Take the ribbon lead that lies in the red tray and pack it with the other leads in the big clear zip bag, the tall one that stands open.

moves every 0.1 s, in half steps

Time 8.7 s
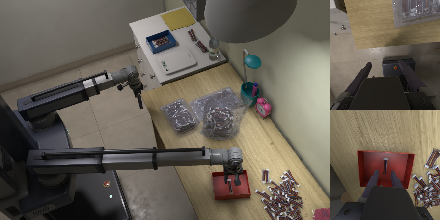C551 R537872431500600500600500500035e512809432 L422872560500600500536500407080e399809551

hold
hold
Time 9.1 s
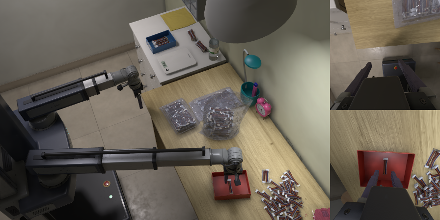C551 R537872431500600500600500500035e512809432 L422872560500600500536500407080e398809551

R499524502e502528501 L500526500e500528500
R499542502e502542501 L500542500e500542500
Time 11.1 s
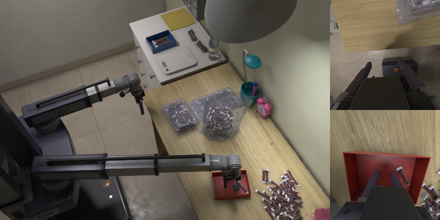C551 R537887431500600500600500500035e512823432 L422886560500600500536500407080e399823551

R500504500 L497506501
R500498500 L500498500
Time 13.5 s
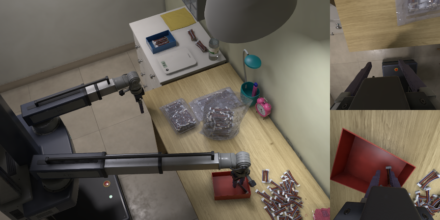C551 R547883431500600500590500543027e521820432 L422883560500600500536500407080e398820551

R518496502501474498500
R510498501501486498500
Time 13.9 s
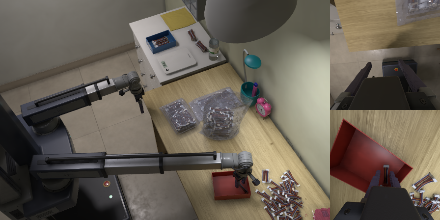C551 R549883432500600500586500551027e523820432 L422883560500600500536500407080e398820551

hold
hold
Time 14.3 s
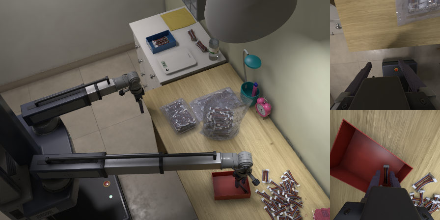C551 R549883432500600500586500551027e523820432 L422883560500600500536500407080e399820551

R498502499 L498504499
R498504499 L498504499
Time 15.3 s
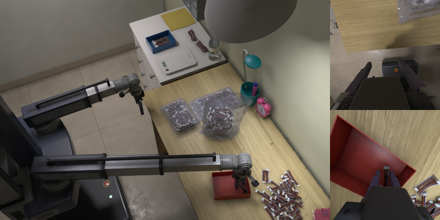C551 R549887432501600500586500551027e524824432 L421887560500600500536500407080e398824551

hold
hold
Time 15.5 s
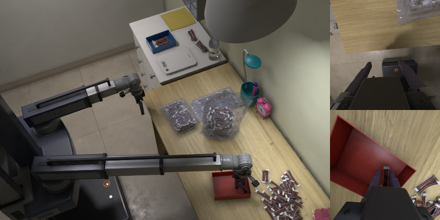C551 R549887432500600500586500551027e523824432 L422886560500600500536500407080e399824551

L497498501
hold
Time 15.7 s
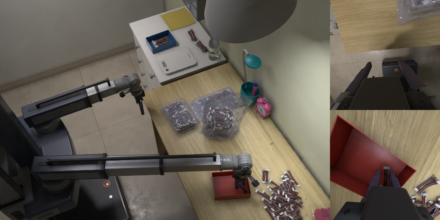C551 R549886432500600500586500551027e524824432 L422886560500600500536500407080e399824551

R498498499500500500494
L500498500
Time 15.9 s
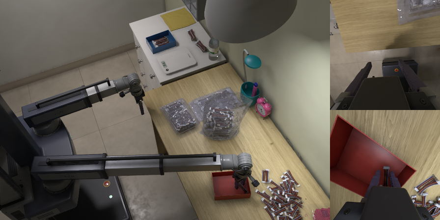C551 R549887432500600500586500551027e524824432 L422886560500600500536500407080e398824551

hold
hold
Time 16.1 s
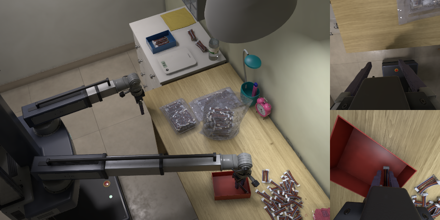C551 R549886431500600500586500551021e523824432 L422886560500600500536500407080e399824551

R499498502501500498494
hold
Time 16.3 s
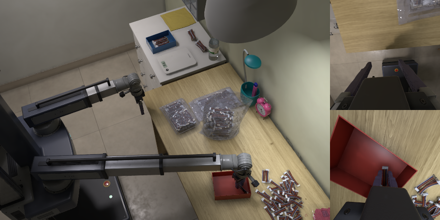C551 R549886431500600500586500551016e523824432 L422886560500600500536500407080e399824551

R501498503500500500494
hold
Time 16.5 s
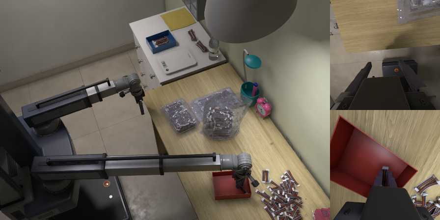C551 R549886432500600500586500551013e523824432 L422886560500600500536500407080e399824551

R500498500500500500496
R500498500
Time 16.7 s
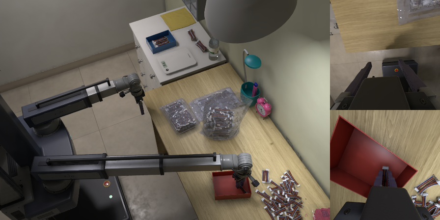C551 R549886432500600500586500551013e523824432 L422886560500600500536500407080e399824551

R500498500501500498496
R500498500500500500504
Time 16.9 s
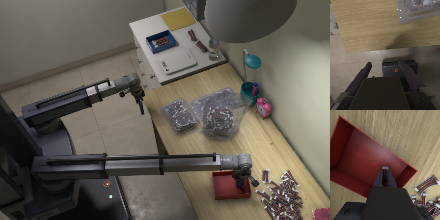C551 R549886432500600500586499551013e523824432 L422886560500600500536500407080e399824551

hold
hold
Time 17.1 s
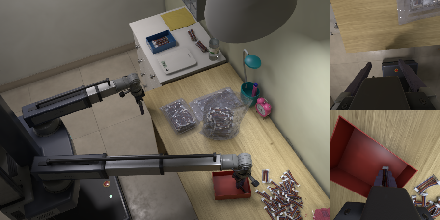C551 R549886432500600500586500551013e523824432 L422886560500600500536500407080e399824551

hold
R500494500 L500494500
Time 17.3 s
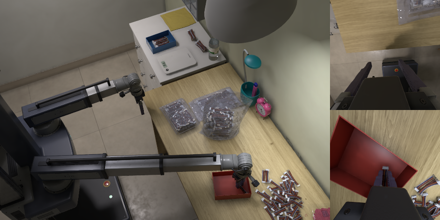C551 R549886432500600500586500551013e523824432 L422886560500600500536500407080e399824551

R500486500e498488499 L500486500e500488500
R500476500e498478499 L498476499e500478500
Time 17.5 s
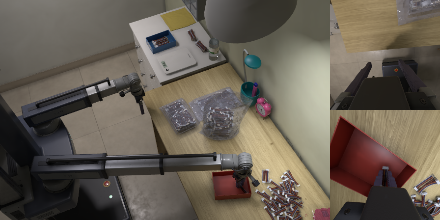C551 R549885432500600500586500551013e523823432 L422885560500600500536500407080e399823551

R497466501e498468499 L498466499e500468500
R497458501e498460499 L498458499e500460500
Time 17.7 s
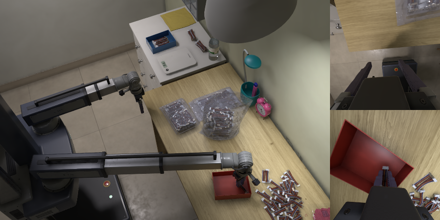C551 R549882432500600500586500551013e524820432 L422882560500600500536500407080e398820551

R497448501e498456499 L500450500e500456500
R500440500e500452500 L499442502e500452500
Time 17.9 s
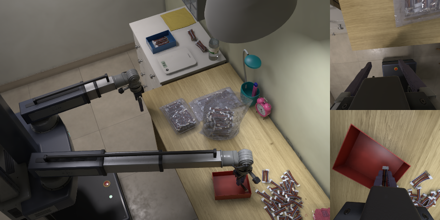C551 R549877432500600500586500551013e523816432 L422877560500600500536500407080e399816551

R500436500e500450500 L497436501e500450500
R500432500e498450499 L497434501e500450500
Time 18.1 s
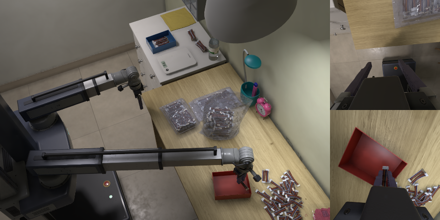C551 R549872432500600500586500551013e524811432 L422872560500600500536500407080e399811551

R498436499e498452499 L498436499e500452500
R498434499e498452499 L500436500e500452500
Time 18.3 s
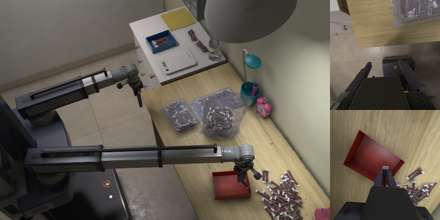C551 R549867432500600500586500551013e524806432 L422867560500600500536500407080e399806551

R498434499e498450499 L500436500e500450500
R497436501e498452499 L498436499e500452500
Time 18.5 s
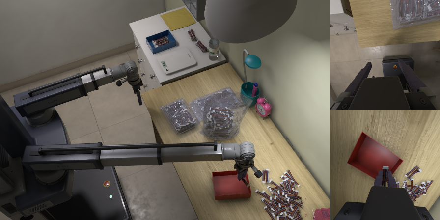C551 R549862432500600500586500551013e523801432 L422862560500600500536500407080e399801551

R497436501e498452499 L498436499e500452500
R499436502e500452500 L498436499e500452500
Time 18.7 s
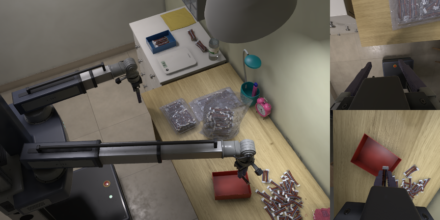C551 R549857432500600500586500551013e523796432 L422857560500600500536500407080e398796551

R500436500e500452500 L499436502e500452500
R500434500e500450500 L499436502e500450500
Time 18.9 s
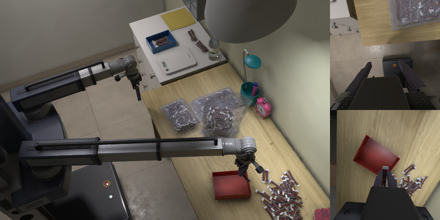C551 R549852432500600500586500551013e523791432 L422852560500600500536500407080e399791551

R498436499e498452499 L497436501e500452500
R498436499e498452499 L498436499e500452500
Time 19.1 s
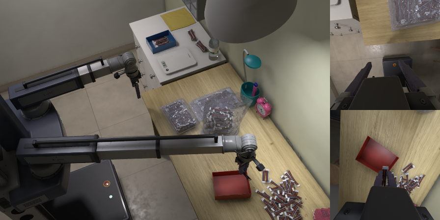C551 R549847432500600500586500551013e524786432 L422847560500600500536500407080e399786551

R498436499e498450499 L498436499e500450500
R497434501e498452499 L500436500e500452500
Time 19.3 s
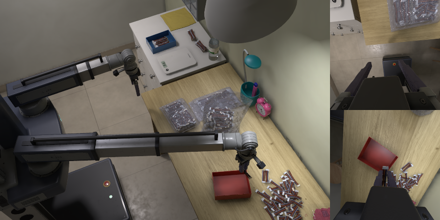C551 R549842431500600500586500551013e523781432 L422842560500600500536500407080e399781551

R499436502e498452499 L500436500e500452500
R499434502e498450499 L498436499e500450500
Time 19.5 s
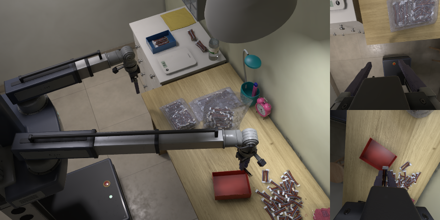C551 R549837432500600500586500551013e523776432 L422837560500600500536500407080e399776551

R500434500e498452499 L498436499e500452500
R498436499e498450499 L497436501e500450500
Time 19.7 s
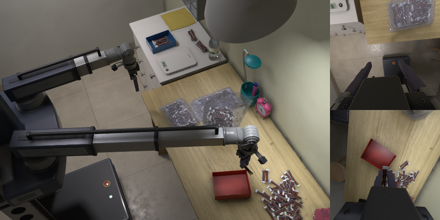C551 R549832432500600500586500551013e524771432 L422832560500600500536500407080e399771551

R498434499e498450499 L499434502e500450500
R497436501e498452499 L497438501e500452500
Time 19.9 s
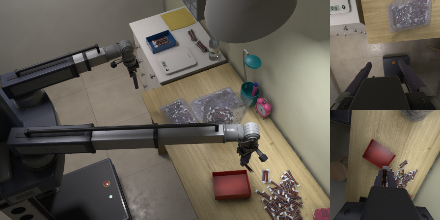C551 R549827432500600500586500551013e524766432 L422827560500600500536500407080e399766551

R497436501e498450499 L498438499e500450500
R497440501e498452499 L498442499e500452500
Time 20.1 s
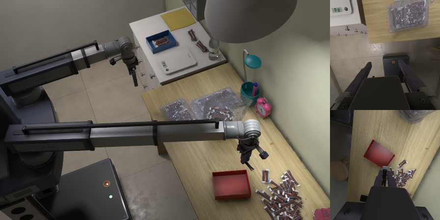C551 R549822432500600500586500551013e523761432 L422822560500600500536500407080e398761551

R498448499e498452499 L500448500e500452500
R498460499e500462500 L497460501e500462500
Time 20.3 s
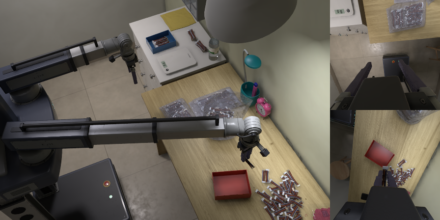C551 R549817432500600500586500551013e523756432 L422817560500600500536500407080e399756551

R500472500e500476500 L497474501e500476500
L497488501
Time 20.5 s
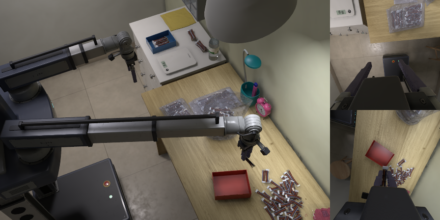C551 R549815432500600500586500551013e523753432 L422815560500600500536500407080e398753551

L500496500
R497498501
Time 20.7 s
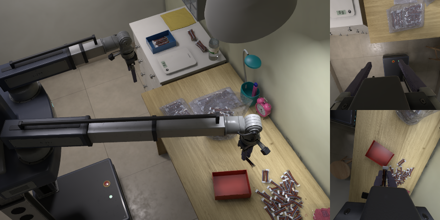C551 R549815432500600500586500551013e524752432 L422815560500600500536500407080e399752551

hold
hold
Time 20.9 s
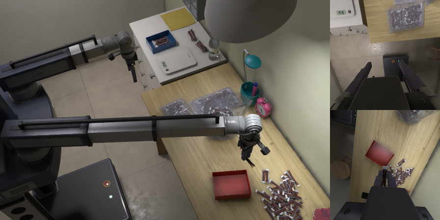C551 R549815432500600500586500551013e523753432 L422815560500600500536500407080e399753551

hold
R495498522500514500500
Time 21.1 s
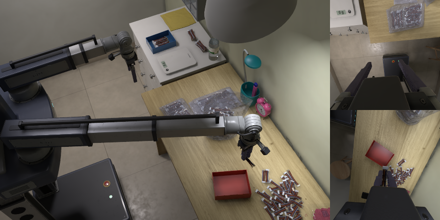C551 R549815432500600500586500550013e523753432 L422815560500600500536500407080e399753551

R491498543500528500500
R488496565500540500500
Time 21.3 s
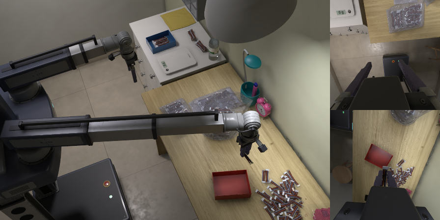C551 R548816437500600500592500540013e523753436 L422815560500600500536500407080e399753551

R486496573500548500500
R484496585500556500500
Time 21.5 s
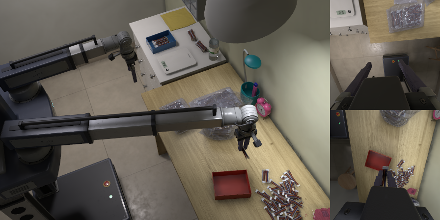C551 R547816444500600500597500524013e522753442 L422815560500600500536500407080e399753551

R483496593500560500500
R483496602500564500500
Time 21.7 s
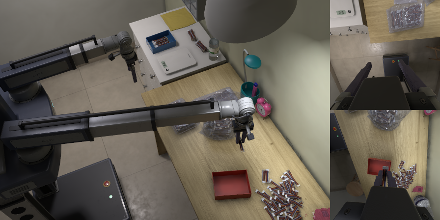C551 R545816454500600500600500504013e520753450 L422815560500600500536500407080e399753551

R482496605500568500500
R480496611500574500500
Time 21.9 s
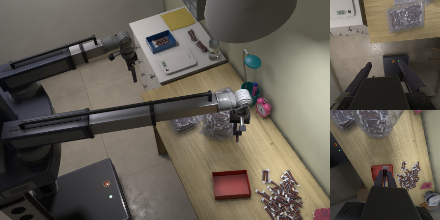C551 R544816464500600500598500480013e519753459 L422815560500600500536500407080e399753551

R479496613503574499500
R479496615503576499500
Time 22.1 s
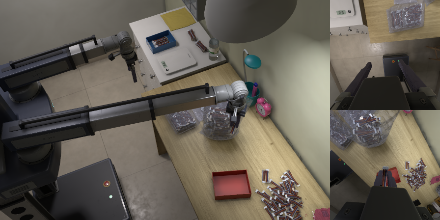C551 R542816476501600500590500456013e517753469 L422815560500600500536500407080e399753551

R479496613502574501500
R479496613500574500500
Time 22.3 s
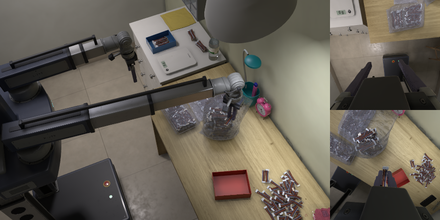C551 R540815487500600500576500435013e516753478 L422815560500600500536500407080e399753551

R481496609500572500500
R482496603500568500500
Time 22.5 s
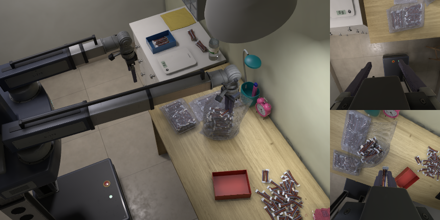C551 R539815498501600500558499419013e514753488 L422815560500600500536500407080e399753551

R482496597502566501500
R483496589502560501500
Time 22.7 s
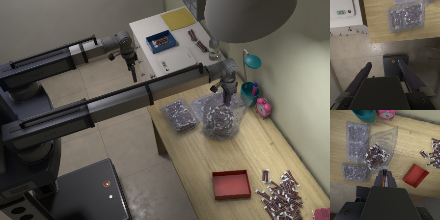C551 R537816507500600500539500408013e513753497 L422815560500600500536500407080e399753551

R485496581502554501500
R486496571500546500500
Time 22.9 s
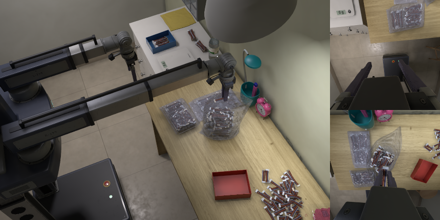C551 R536815515500600500523500403013e512753504 L422815560500600500536500407080e399753551

R487496557501538498500
R490496532501524498500
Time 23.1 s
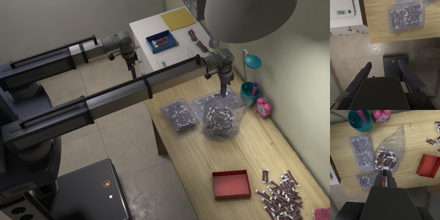C551 R535816520501600500510500401013e511753510 L422815560500600500536500407080e399753551

R495496511
hold
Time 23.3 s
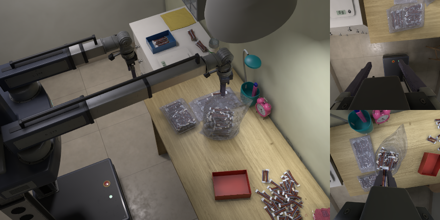C551 R534815521501600500508500400013e510753511 L422815560500600500536500407080e399753551

hold
R497496503
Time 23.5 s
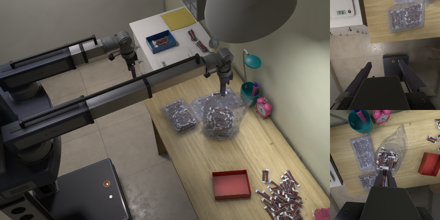C551 R534816521501600500509500400013e510753511 L422815560500600500536500407080e399753551

R494496506
R493496510
